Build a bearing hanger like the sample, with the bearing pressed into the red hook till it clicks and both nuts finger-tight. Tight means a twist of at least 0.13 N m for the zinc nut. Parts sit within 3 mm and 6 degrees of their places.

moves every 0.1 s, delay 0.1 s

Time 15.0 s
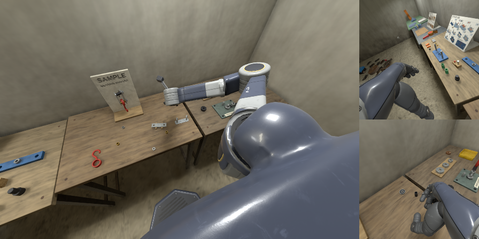C553 R487631385452581533568510573017t517524606i517569607m506543574r490540566l478539560e565563341 L362574235482596519589508544096t515512623i521394624m504394625r487393622l472396602e396544161 E464553

R519540530506505501500
R519540530506505501500
R519539530506505500500
R518539529506505500500e484513503
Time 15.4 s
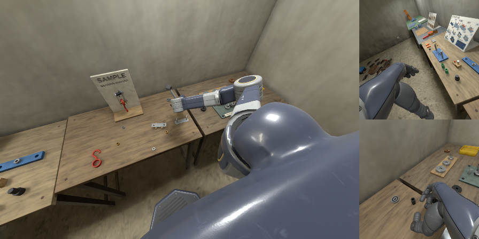C553 R495649399454577543572504569016t517525606i517569608m506543574r490540566l478539560e566574339 L362574235482596519589508544096t515512623i521394624m504394625r487393622l472396602e396544161 E464553

R516534526505504501500e475498510
R513526522504504501500e474496510
R508513513e485499505
Re494499502
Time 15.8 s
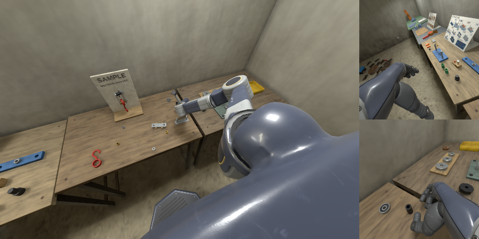C553 R501663409456574551576501565016t517525606i517569608m506543574r490540566l478539560e557576341 L362574235482596519589508544096t515512623i521394624m504394625r487393622l472396602e396544161 E464553

R502499500
hold
hold
hold
R493502506
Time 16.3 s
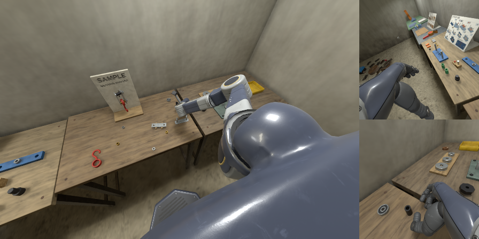C553 R501663410456574551576501565016t517525606i517569608m506543574r490540566l478539560e556576342 L362574235482596519589508544096t515512623i521394624m504394625r487393622l472396602e396544161 E464553

R487505511501500500500
R486508512
R489509511
R493511507
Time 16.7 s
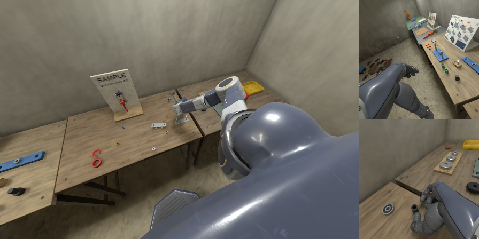C553 R497665414456574551576500565016t517525606i517569608m506543574r490540566l478539560e550579343 L362574235482596519589508544096t515512623i521394624m504394625r487393622l472396602e396544161 E464553

R497511502
R500507500
hold
hold
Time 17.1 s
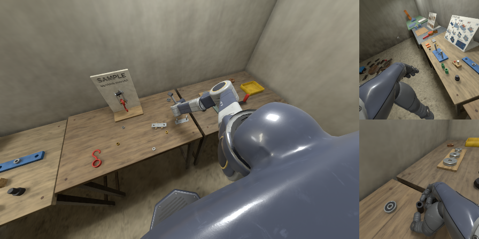C553 R495669416456574551576500565016t517525606i517569608m506543574r490540566l478539560e546583342 L362574235482596519589508544096t515512623i521394624m504394625r487393622l472396602e396544161 E464553

hold
hold
hold
R501498499
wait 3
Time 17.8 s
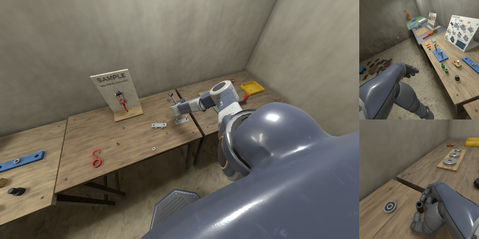C553 R495669416456574552576500565016t517525606i517569608m506543574r490540566l478539560e546583342 L362574235482596519589508544096t515512623i521394624m504394625r487393622l472396602e396544161 E464553

Rt500504500i500495500
hold
Rt500504500i500495500
Ri500495500
Rt500502500i501495500
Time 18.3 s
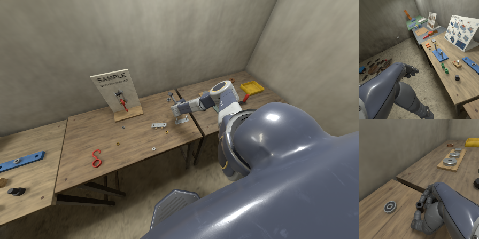C553 R495669416456574552576500565010t517529606i518564608m506543574r490540566l478539560e546583342 L362574235482596519589508544096t515512623i521394624m504394625r487393622l472396602e396544161 E464553

Rt500502500i501495500
Rt500503501i501495500
Rt500499500i500499499
Rt500502499i500497498m500500498r500500498l501500499
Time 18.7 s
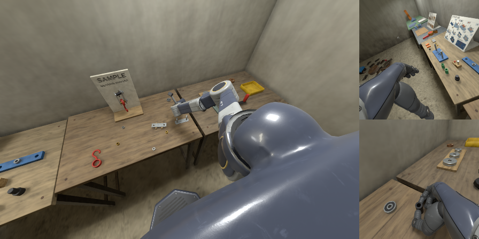C553 R495669416456574552576500565006t517531607i518560609m506543574r490540566l478539560e546583342 L362574235482596519589508544096t515512623i521394624m504394625r487393622l472396602e396544161 E464553

Rt501504497i501496497m500500497r500500497l501500497
Rt501504498m500500497r500500497
Rt501504498i501494498m500500497r500500497l501500497
Rm500500497r500500497
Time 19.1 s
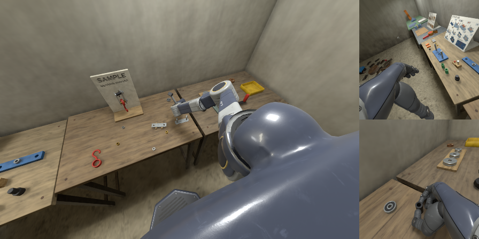C553 R495670416456574552576500565005t518532606i519560608m506543571r490540563l479539557e546583342 L362574235482596519589508544096t515512623i521394624m504394625r487393622l472396602e396544161 E464553

Rm500500497r500500497l500500498
Rt499504498m500500497r500500497l500500498
hold
R501493499m500500497r500501497l500501498
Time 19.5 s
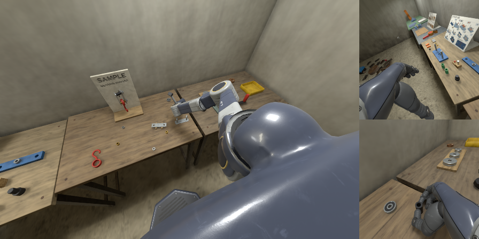C553 R495669416456574552576500565005t518532607i518560608m506543567r491540560l479539554e546583342 L362574235482596519589508544096t515512623i521394624m504394625r487393622l472396602e396544161 E464553

R501482499
R501470500m500500497l500501498
R501460500m500501498r499501499
R500459499
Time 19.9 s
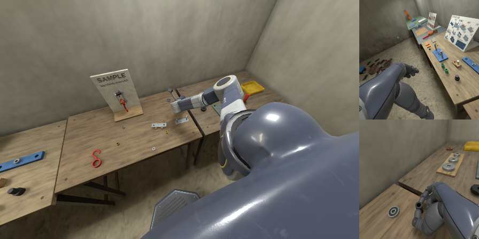C553 R495660416456574552576500565005t518532607i518560609m506544564r491541557l479541552e549577343 L362574235482596519589508544096t515512623i521394624m504394625r487393622l472396602e396544161 E464553

R500465499
R500476499m500501499r500501499l500501499
R501489500
hold
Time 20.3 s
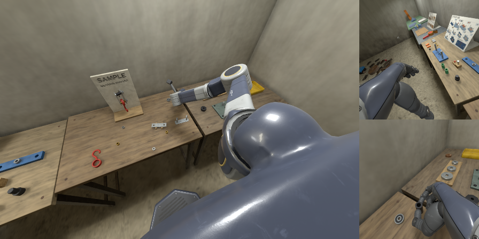C553 R495647416456574552576500565005t518532607i518560609m506545563r490542556l478541551e553567344 L362574235482596519589508544096t515512623i521394624m504394625r487393622l472396602e396544161 E464553

hold
Le497505501
L501499499e492515505
Le489521508
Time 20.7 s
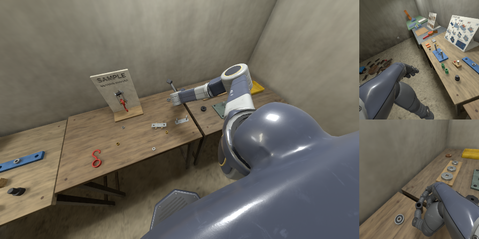C553 R495647416456574552576500565006t518532607i518560609m506545562r490542556l478542551e554567344 L362574235482596519589508544096t515512623i521394624m504394625r487393622l472396602e395545161 E464553

Le491517507
hold
hold
hold
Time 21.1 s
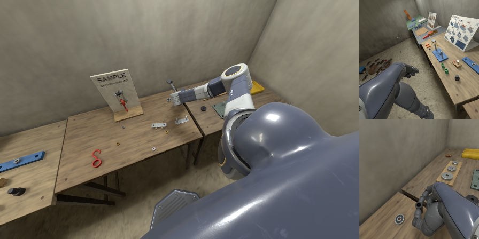C553 R495647416456574552576500565006t518532607i518560609m506545562r490542556l478542551e554567344 L362574235482596519589508544096t515512623i521394624m504394625r487393622l472396602e393551163 E464553

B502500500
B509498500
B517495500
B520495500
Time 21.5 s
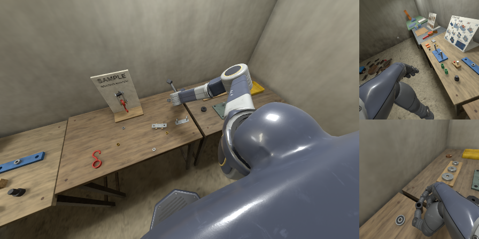C553 R495646417456573552576500565006t518532607i518560609m506545562r490542556l478542551e553567345 L362574236481596519589508544096t515512623i521394624m504394625r487393622l472396602e392551164 E464553

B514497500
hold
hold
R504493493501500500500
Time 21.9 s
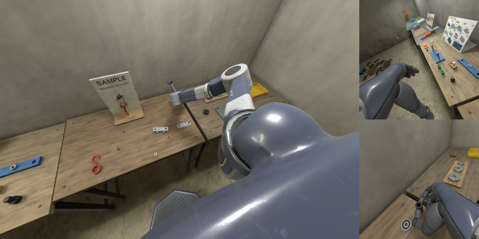C554 R495648415456574551576500565006t518532607i518560609m506545562r490542556l478542551e555567342 L362574235482597518589509544096t515512623i521394624m504394625r487393622l472396602e393551161 E464553

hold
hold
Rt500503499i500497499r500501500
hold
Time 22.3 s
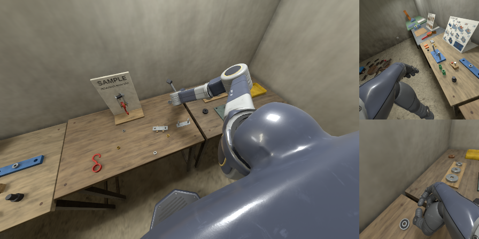C553 R495647416456574552576500565000t517536605i519554606m506545562r490542556l478542551e553567345 L362574236482596519589508544096t515512623i521394624m504394625r487393622l472396602e392551164 E464553

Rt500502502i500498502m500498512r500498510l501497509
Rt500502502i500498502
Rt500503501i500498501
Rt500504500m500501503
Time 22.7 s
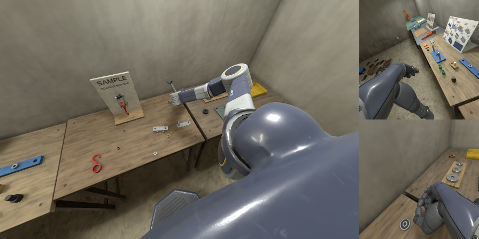C553 R495647416456574552576500565000t518538606i519552608m506543573r490540565l479539559e554567344 L362574235482596519589508544096t515512623i521394624m504394625r487393622l472396602e392551163 E464553

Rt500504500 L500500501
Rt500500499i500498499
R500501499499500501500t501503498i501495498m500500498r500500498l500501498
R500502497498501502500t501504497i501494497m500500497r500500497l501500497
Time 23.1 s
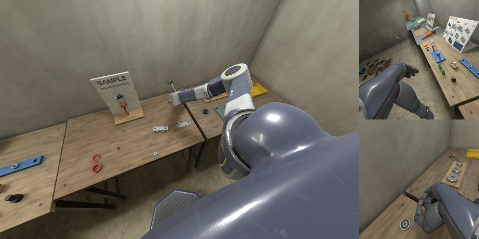C553 R495647416456574551576500565000t517540607i519552608m506543574r490540566l479539560e554567344 L362574236482596519589508544096t515512623i521394624m504394625r487393622l472396602e392551163 E464553

R501503496497502504500m500500497r500500497l501500497
R500505495495503505500m500500497r500500497l501500497e500500500
R499507494494504506500m500500497r500500497e497498501
R498508493493505508500m500500497r500500497l500500498e497499501
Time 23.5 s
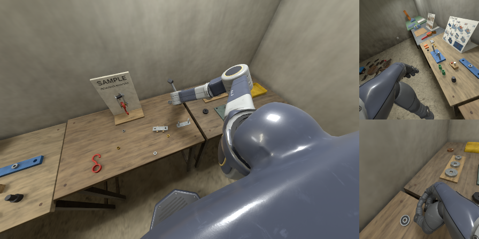C553 R494649415453574548578509562000t518540606i519551608m506543570r490540562l479539556e554567344 L362574236482596519589508544096t515512623i521394624m504394625r487393622l472396602e392551164 E464553

R497509491491505509500m500500497r500500497l500500498
R496509490490506511500m500500497l500500498e500501500
R495509489489507513500m500500497r500501497l500501498e501499500
R493508488489508514500m500500497e501500500
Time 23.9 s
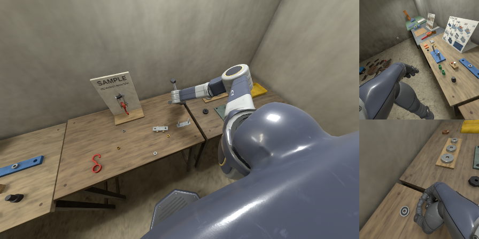C553 R492654410446573543580529552000t518540606i519551608m507544566r490540559l479539553e554567344 L362574236482596519589508544096t515512623i521394624m504394625r487393622l472396602e392551164 E464553

R491507487488509515500m500501498l500501499e500500500
R488506487487510517500m500501498r499501499l500501499e500499500
R486504488487511519500m500501499l500501499e501500500
R484501488487512520500r500501499l500501499e501501500
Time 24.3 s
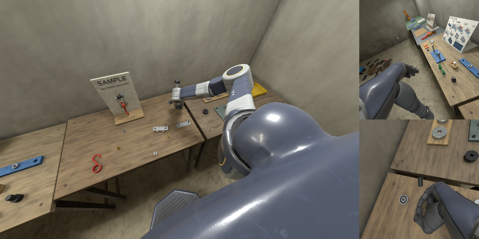C553 R488657406436567539577553535000t518540606i519551608m507544563r490541557l479541552e555567344 L362574236482596519589508544096t515512623i521394624m504394625r487393622l472396602e392551164 E464553

R482497489486513521500r500502499e503500499
R480495490486514522500e502500499
R479491493486515524500e503501499
R479488496486516525500e501500500
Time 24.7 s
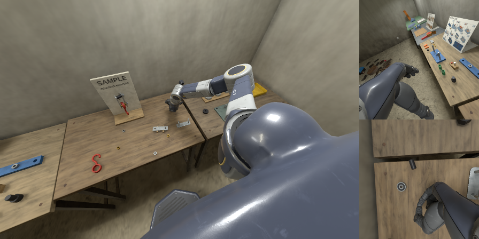C553 R477655401424550542556583503000t518540606i519551608m507545563r490543556l478542551e556567344 L362574236482596519589508544096t515512623i521394624m504394625r487393622l472396602e392551164 E464553

R480484500487518525500e501500500
R480480503487519526500e501501500
R483478507487520526500e503502499
R486475511487522526500e503502499
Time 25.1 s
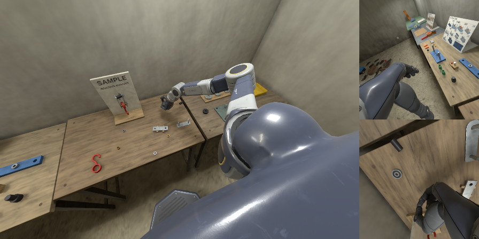C553 R468646403423529556516595474000t518540606i519551608m507545563r490543556l478542551e557566344 L362574236482596519589508544096t515512623i521394624m504394625r487393622l472396602e392551164 E464553

R489474515487523527500e504502498
R494473519487524527500e503502499
R499474521487525526500e503502499
R504475523487525525500e503502499
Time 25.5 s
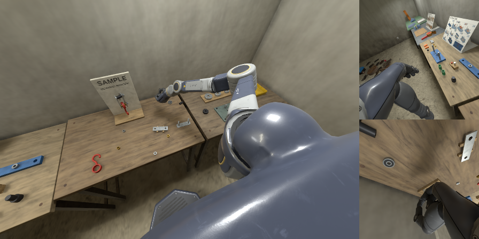C553 R464634411439514578466584458000t518540606i519551608m507545563r490543556l478542551e558566343 L362574236482596519589508544096t515512623i521394624m504394625r487393622l472396602e392551164 E464553

R508477525487526525500e504503498
R513480525486527524500e503503499
R517484523486527523500e503503499
R520487522486526522500e504503499
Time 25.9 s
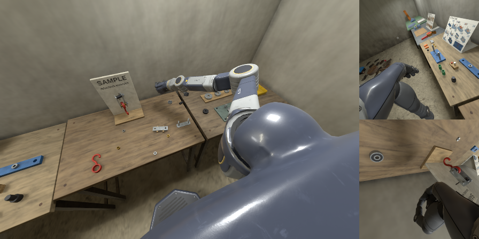C553 R470625423470516594423555467000t518540606i519551608m507545563r490543556l478542551e559565343 L362574236482596519589508544096t515512623i521394624m504394625r487393622l472396602e392551164 E464553

R523491520485526521500e501502500
R525496518485526520500
R526499515485526519500
R526503510484525518500e501500500
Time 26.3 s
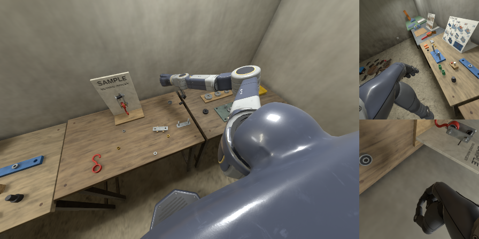C553 R481623432501533594403522494000t518540606i519551608m507545563r490543556l478542551e561566342 L362574236482596519589508544096t515512623i521394624m504394625r487393622l472396602e392551163 E464553

R525506506484523516500e501499500
R524509503484522515500e502501499
R523510501484521514500e502503499
R521512497484520513500e503502498
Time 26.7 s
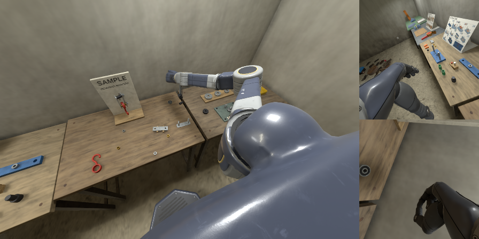C553 R493627435521558579404500526000t518540606i519551608m507545563r490543556l478542551e562566342 L362574236482596519589508544096t515512623i521394624m504394625r487393622l472396602e392551164 E464553

R519513494484518512500e502501499
R516513492484516511500e503501498
R514512490485515510500e502501499
R511512488486513509500
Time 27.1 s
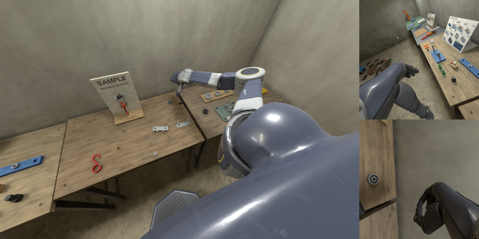C553 R501634431527579555415493552000t518540606i519551608m507545563r490543556l478542551e564567341 L362574236482596519589508544096t515512623i521394624m504394625r487393622l472396602e392551164 E464553

R510511488487512508500
R508510488487510507500
R506508489489509507500
R504506489490507506500
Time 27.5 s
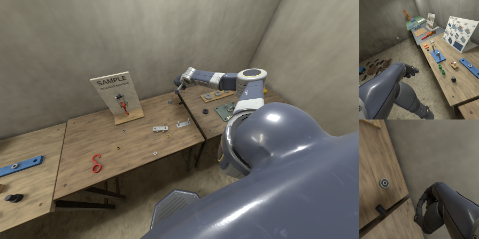C553 R505640425524591533426495567000t518540606i519551608m507545563r490543556l478542551e565568340 L362574236482596519589508544096t515512623i521394624m504394625r487393622l472396602e392551164 E464553

R503505490491506505500e500499500
R502504491493505504500e499498501
R501503493495503503500
R501502495496502502500
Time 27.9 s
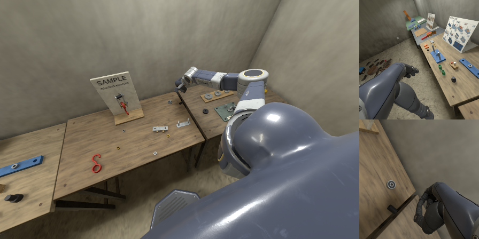C553 R505642421520596520432499574000t518540606i519551608m507545563r490543556l478542551e566568340 L362574236482596519589508544096t515512623i521394624m504394625r487393622l472396602e392551164 E464553

R501500497
hold
hold
R502514498500501500500 L497500487500496500500e510489489
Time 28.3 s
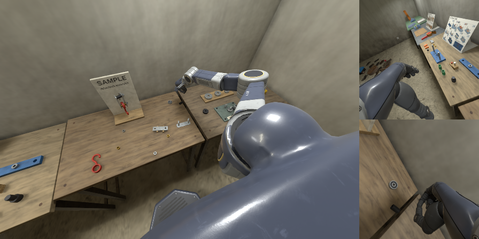C553 R505643420519597517433500575000t518540606i519551608m507545563r490543556l478542551e566569340 L362574236482596519589508544096t515512623i521394624m504394625r487393622l472396602e392551164 E464553

R502529497t500501499i500499498m500500501r500499501l500500501 L493500474500492500500e522478480
R502537496500501501500t500493501i499509500m500500504r500498504l501498505 L494500469500490500500e524480479
R503538497t500487501i498517500m500500507r500498508l501497506 L496500471500491500500e519491484
R503534497500501500500t500487501i498517500m500499509r500499505l501498506 L498499482500494500500
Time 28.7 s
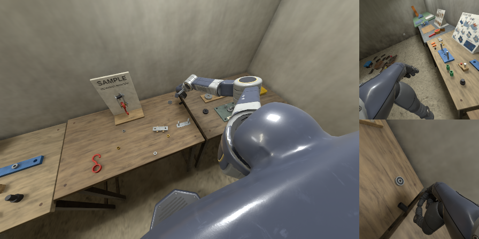C553 R506656419518597516435500576000t518536606i519556607m507545566r490541559l479540554e564575339 L359574225480596516584508554096t515512623i521394624m504394625r487393622l472396602e400545157 E464553

R502527498t500490501i499510500
R501515499t499496500m500499504r500500502l500500503 L500500499
hold
Rr500500502
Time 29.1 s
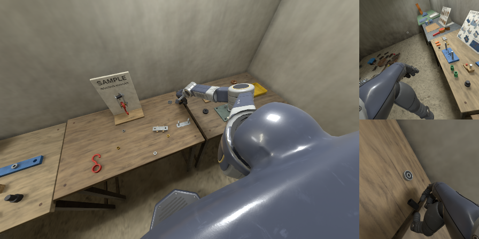C553 R507666419519597516435500576017t517525607i517569608m507543574r490541564l479539559e562582338 L358574222479597516582508557096t515512623i521394624m504394625r487393622l472396602e403544154 E464553

Rr500500502
hold
Rr500499501
R500500499501500498500
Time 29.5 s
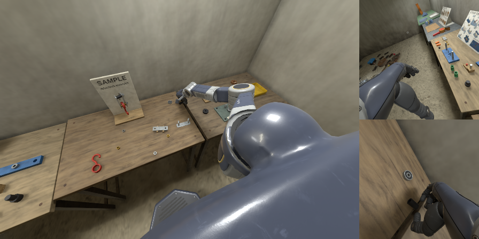C553 R507665419519597516435500576017t517525607i517570608m507543574r490541566l479539560e562582339 L359574222479597516582508557096t515512623i521394624m504394625r487393622l472396602e402544154 E464553

R498501499503500496500e494496503
R497501500505500495500
R497502500506500494500
R497503499505500494500
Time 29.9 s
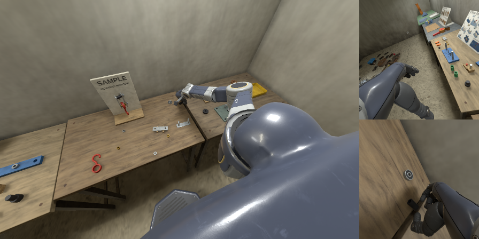C553 R506666419525595521435500576017t516525607i517570608m507543574r490540566l479539560e560581339 L359574222479597516582508557096t515512623i521394624m504394625r487393622l472396602e402544154 E464553

R498502499505500494500e493500502
R499501499505500494500
R498501500505500495500
R498503499505500495500
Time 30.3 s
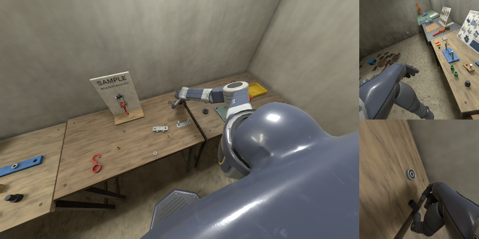C553 R506667419533590528435500576017t516525607i517570608m507543574r490540566l479539560e557581340 L359574222479597516582508557096t515512623i521394624m504394625r487393622l472396602e402544154 E464553

R499503499505500494500
R499502499505499495500
R499502500505500495500
R499502499504500495500
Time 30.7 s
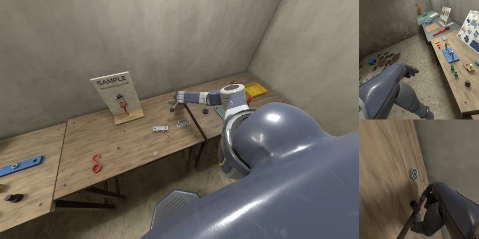C553 R505668420540585535435500576017t516525607i517570608m507543574r490540566l479539560e555584340 L359574222479597516582508557096t515512623i521394624m504394625r487393622l472396602e403544154 E464553

R500502499504500495500
R500505499504500496500
R500508499
R500507499501500499500
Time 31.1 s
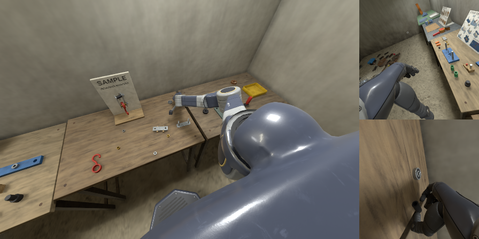C553 R505670420545580539435500576017t517525607i517570608m507543574r490540566l479539560e552586340 L359574222479597516582508557096t515512623i521394624m504394625r487393622l472396602e403544154 E464553

R500504499
hold
hold
Rt501504500i500496500
Rt501505500i500495500
